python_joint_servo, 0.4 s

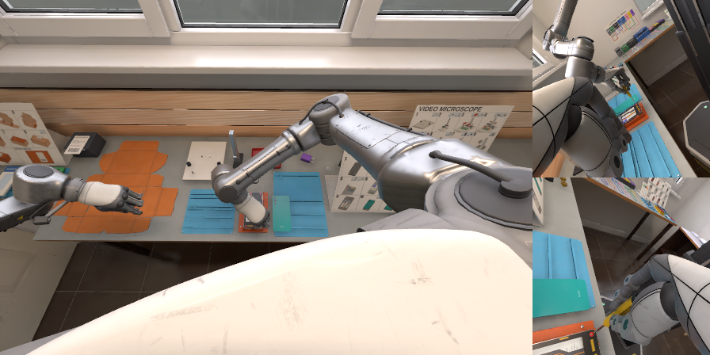R joints 61 23 -97 107 92 -89 -114, 345 -68 124, -3 -4 -100, -85 -52 5, 4, tips 17 42 133, 26 62 135, 7 63 135, -11 36 73. L joints 42 73 -79 87 -35 63 60, 452 302 240, -9 -29 -95, 30 91 -30, 0, tips 23 -48 87, 19 -50 134, 6 -47 80, -11 -44 71. Torso joints 918. Base. Head -18 60. Camera 119 -18 836, 47 -16 -87, -31 -95 0
right.servo_j([1.061, 0.405, -1.685, 1.868, 1.610, -1.553, -1.989])
right.gripper.move(0.004)
right.move_thumb(0.017, 0.042, 0.133)
right.move_index(0.026, 0.062, 0.135)
right.move_middle(0.007, 0.063, 0.135)
right.move_ring(-0.011, 0.036, 0.073)
left.servo_j([0.728, 1.273, -1.372, 1.518, -0.610, 1.105, 1.045])
left.gripper.move(0.000)
left.move_thumb(0.023, -0.048, 0.087)
left.move_index(0.019, -0.050, 0.134)
left.move_middle(0.006, -0.047, 0.080)
left.move_ring(-0.011, -0.044, 0.071)
torso.move(0.918)
base.move(0.000, 0.000, 0.000)
head.move(-0.315, 1.046)

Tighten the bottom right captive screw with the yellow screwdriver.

right.servo_j([1.055, 0.400, -1.689, 1.849, 1.603, -1.551, -2.002])
right.gripper.move(0.000)
right.move_thumb(0.021, 0.061, 0.125)
right.move_index(0.024, 0.052, 0.131)
right.move_middle(0.006, 0.053, 0.130)
left.move_index(0.018, -0.051, 0.134)
head.move(-0.313, 1.046)
